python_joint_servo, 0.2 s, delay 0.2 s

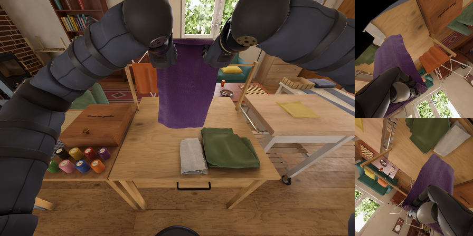R joints 114 37 -76 114 58 -92 -108, 578 -134 1365, 98 0 17, 17 0 -98, 0, tips 15 40 125, 21 51 126, 6 52 126, -12 48 122, -28 49 109. L joints 100 19 -61 108 43 -107 -112, 577 57 1364, 98 0 18, -18 0 98, 0, tips 17 -42 126, 22 -55 127, 8 -50 127, -13 -49 123, -28 -49 109. Torso joints 718. Base. Head 0 41. Camera 134 0 1438, 75 0 -66, 0 -100 0
right.servo_j([1.988, 0.650, -1.322, 1.989, 1.009, -1.608, -1.887])
right.gripper.move(0.000)
right.move_thumb(0.015, 0.040, 0.125)
right.move_index(0.021, 0.051, 0.126)
right.move_middle(0.006, 0.052, 0.126)
right.move_ring(-0.012, 0.048, 0.122)
right.move_little(-0.028, 0.049, 0.109)
left.servo_j([1.754, 0.331, -1.062, 1.886, 0.755, -1.873, -1.954])
left.gripper.move(0.000)
left.move_thumb(0.017, -0.042, 0.126)
left.move_index(0.022, -0.055, 0.127)
left.move_middle(0.008, -0.050, 0.127)
left.move_ring(-0.013, -0.049, 0.123)
left.move_little(-0.028, -0.049, 0.109)
torso.move(0.718)
base.move(0.000, 0.000, 0.000)
head.move(0.000, 0.722)

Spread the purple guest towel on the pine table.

right.servo_j([1.987, 0.652, -1.321, 1.990, 1.010, -1.607, -1.888])
right.move_thumb(0.020, 0.078, 0.104)
right.move_index(0.019, 0.029, 0.115)
right.move_middle(0.005, 0.040, 0.119)
right.move_little(-0.027, 0.049, 0.109)
left.move_thumb(0.021, -0.084, 0.103)
left.move_index(0.019, -0.031, 0.116)
left.move_middle(0.005, -0.037, 0.119)
left.move_ring(-0.012, -0.047, 0.122)
